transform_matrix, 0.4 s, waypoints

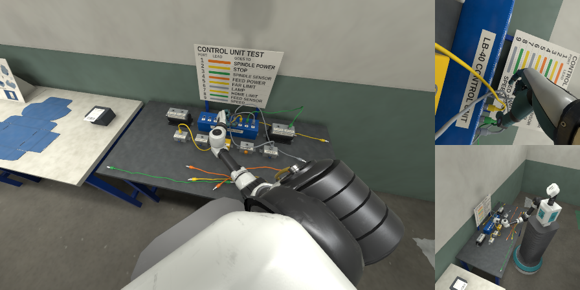R 519 -444 133, 7 -95 -32, 99 2 15, 50, tips 16 0 118, 15 88 119, 7 44 74, -10 40 65, -22 40 57. Base. Head -33 55. Camera 52 -42 730, 48 -31 -82, -54 -84 0
matrix: 0.135 0.989 0.067 0.519 0.325 0.020 -0.945 -0.444 -0.936 0.149 -0.319 0.133; gripper: 0.050; thumb: 0.016 0.000 0.118; index: 0.015 0.088 0.119; middle: 0.007 0.044 0.074; ring: -0.010 0.040 0.065; little: -0.022 0.040 0.057
base: 0.000 0.000 0.000
head: -0.576 0.959

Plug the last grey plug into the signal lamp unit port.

matrix: 0.136 0.989 0.065 0.519 0.324 0.018 -0.946 -0.442 -0.936 0.150 -0.317 0.223; gripper: 0.044; thumb: 0.014 0.007 0.120; index: 0.015 0.087 0.121; ring: -0.010 0.040 0.066; little: -0.022 0.039 0.059
